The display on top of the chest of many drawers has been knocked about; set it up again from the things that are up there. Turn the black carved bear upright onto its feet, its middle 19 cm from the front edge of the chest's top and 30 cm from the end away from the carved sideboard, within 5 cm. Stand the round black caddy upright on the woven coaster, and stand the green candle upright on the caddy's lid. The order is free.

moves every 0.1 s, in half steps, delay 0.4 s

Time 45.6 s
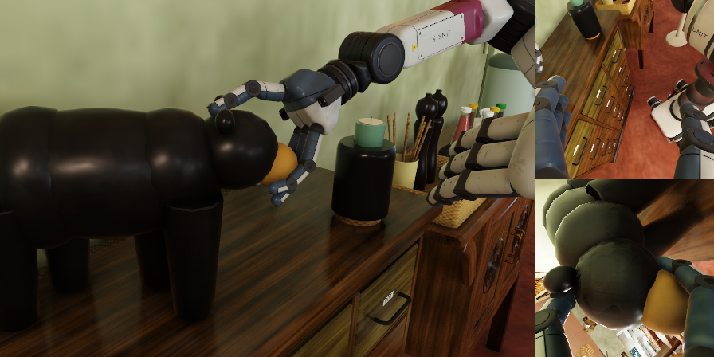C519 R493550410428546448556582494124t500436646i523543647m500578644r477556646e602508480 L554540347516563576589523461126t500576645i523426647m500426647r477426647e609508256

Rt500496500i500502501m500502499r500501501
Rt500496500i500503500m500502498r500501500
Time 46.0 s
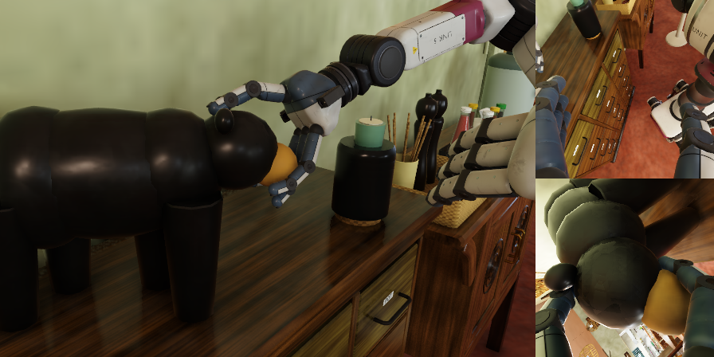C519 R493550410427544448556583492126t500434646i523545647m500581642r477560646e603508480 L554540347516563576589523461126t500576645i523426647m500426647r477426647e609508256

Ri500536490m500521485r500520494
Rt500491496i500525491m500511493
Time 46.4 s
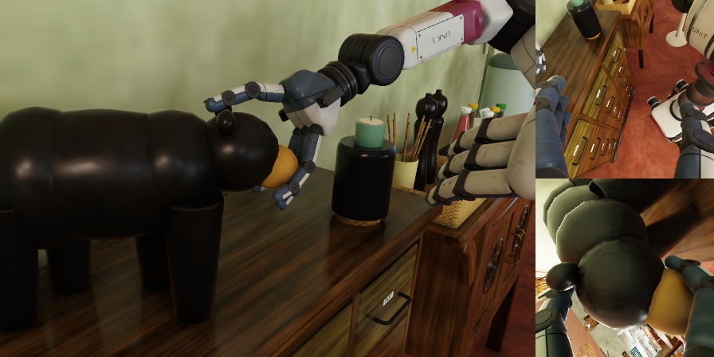C519 R493550410427545448556583494126t500427645i523560647m500589637r477573645e603508480 L554540347516563576589523461126t500576645i523426647m500426647r477426647e609508256

R504500502i500493503m500491505r500495502
R515492510m500493504
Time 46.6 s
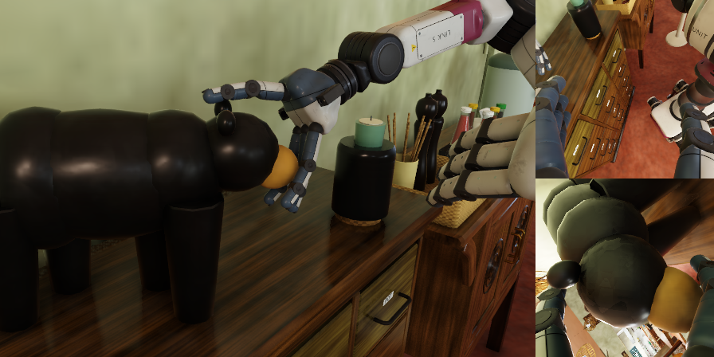C519 R493550410428545448556583494126t500418642i523587640m500603628r477587640e602509480 L554540346516563576589523461126t500576645i523426647m500426647r477426647e609508256

R529482522m500494504
R551470531499498498500m500494504e544540555
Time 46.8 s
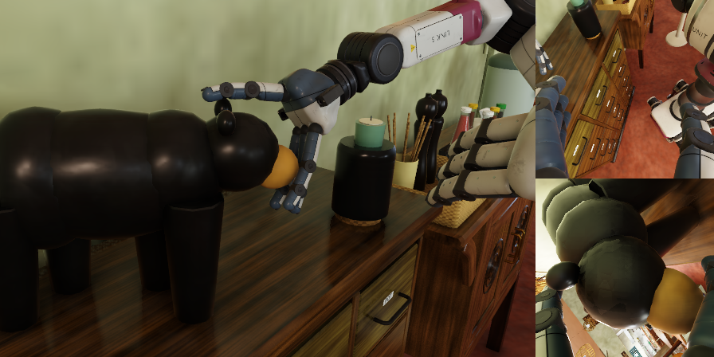C519 R493550410428546448556582494126t500417641i523587640m500602629r477586641e602509480 L554540347516563576589523461126t500576645i523426647m500426647r477426647e609508256

R568462537m500493505e537596590
R577464529m500493505e525620590
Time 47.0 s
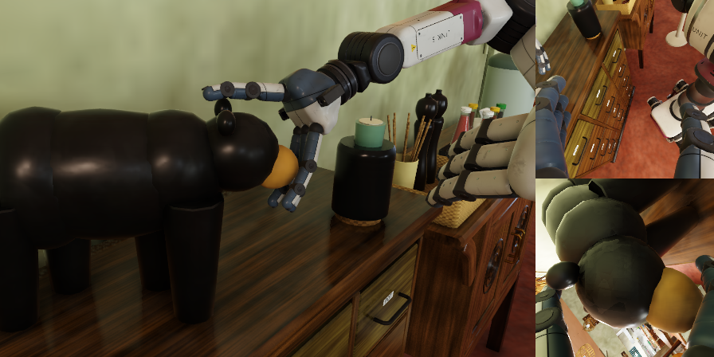C519 R494550411428546448556582494126t500416641i523583641m500595633r477583642e602509481 L554540346517563576589523461126t500576645i523426647m500426647r477426647e609508256

R575468516500502500500m500493505e517606564
R561478501e510570536
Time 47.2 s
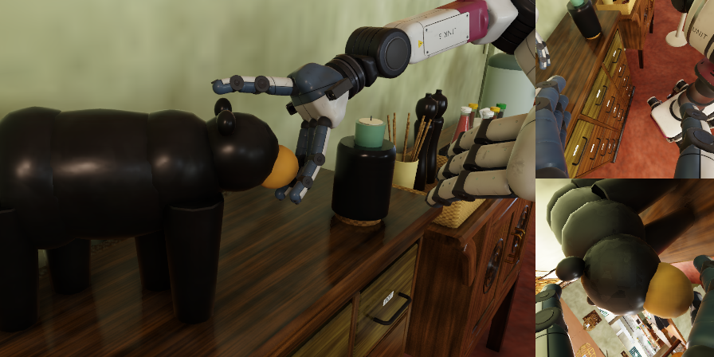C519 R497548413428546448556582494126t500416641i523582642m500592635r477582642e606509483 L554540346517563576589523461126t500576645i523426647m500426647r477426647e609508257

R543486493e507540519
R523494496500500500500e502518508
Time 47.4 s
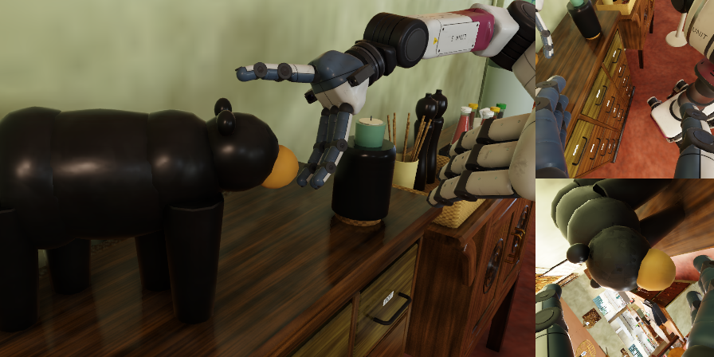C519 R505543417429546447557582494126t500416641i523582642m500588638r477582642e610518492 L554540346516563576589523461126t500576645i523426647m500426647r477426647e609508256

hold
hold
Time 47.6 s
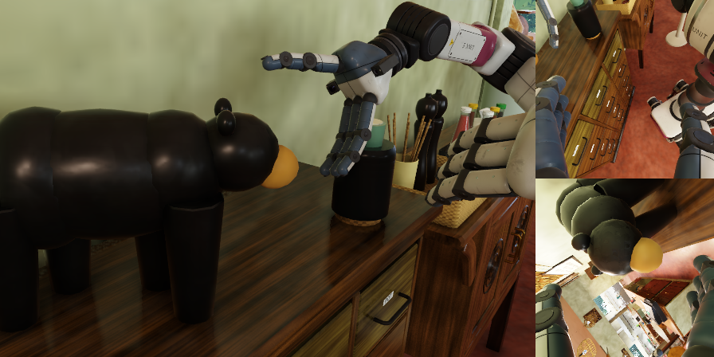C519 R513541418428546448557582494126t500416641i523582642m500584641r477582642e612530499 L554540347517563576589523461126t500576645i523426647m500426647r477426647e609508256

hold
hold
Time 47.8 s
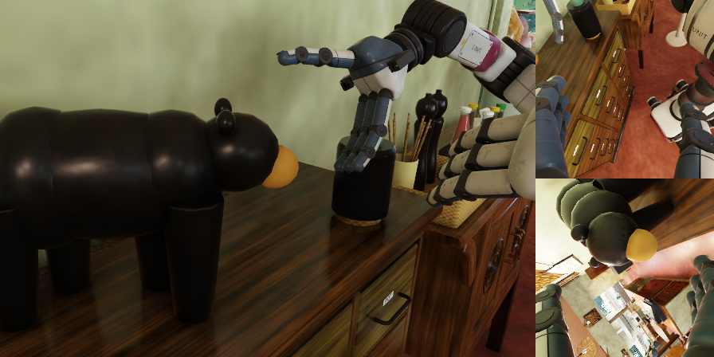C519 R517539417428546448557582494126t500416641i523582642m500582642r477582642e613534501 L554540346517563576589523461126t500576645i523426647m500426647r477426647e609508257

hold
hold
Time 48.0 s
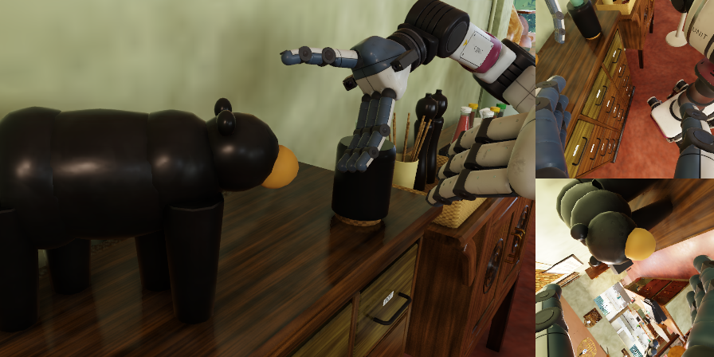C519 R517539418428546448557582494126t500416641i523582642m500582642r477582642e613535502 L554540347517563576589523461126t500576645i523426647m500426647r477426647e609508257

hold
hold
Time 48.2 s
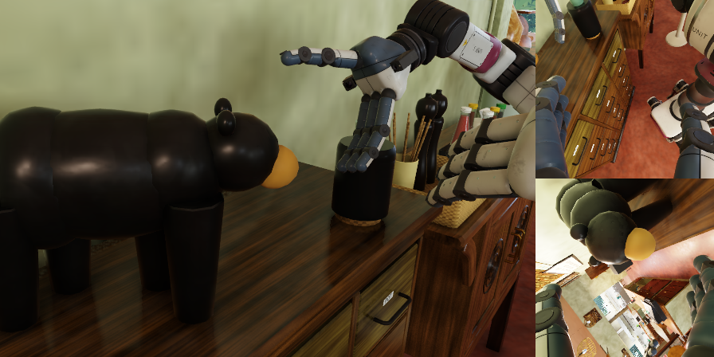C519 R517539417428546448557582494126t500416641i523582642m500582642r477582642e613535502 L554540346517563576589523461126t500576645i523426647m500426647r477426647e609508257

hold
hold
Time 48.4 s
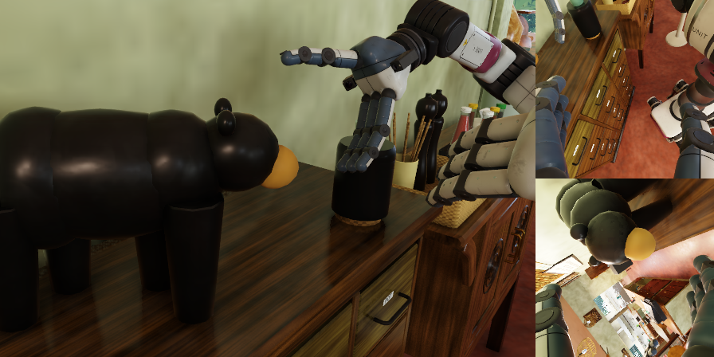C519 R517539418428546448557582494126t500416641i523582642m500582642r477582642e613535502 L554540347517563576589523461126t500576645i523426647m500426647r477426647e609508256

hold
hold
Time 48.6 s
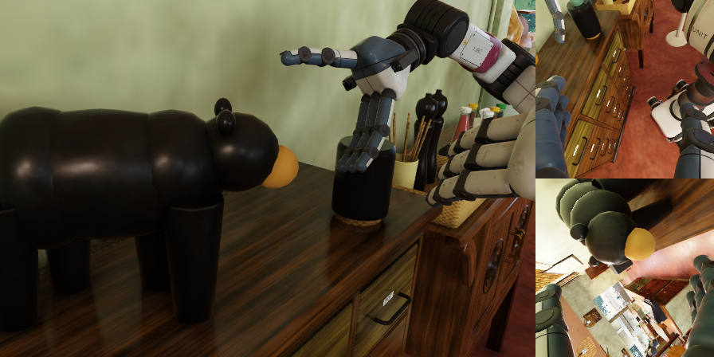C519 R517539418428546448557582494126t500416641i523582642m500582642r477582642e613535502 L554540347517563576589523461126t500576645i523426647m500426647r477426647e609508256

hold
hold
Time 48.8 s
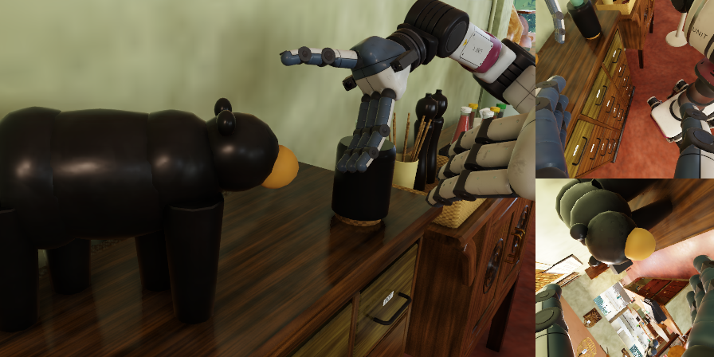C519 R517539417428546448557582494126t500416641i523582642m500582642r477582642e613535502 L554540347516563576589523461126t500576645i523426647m500426647r477426647e609508256

done
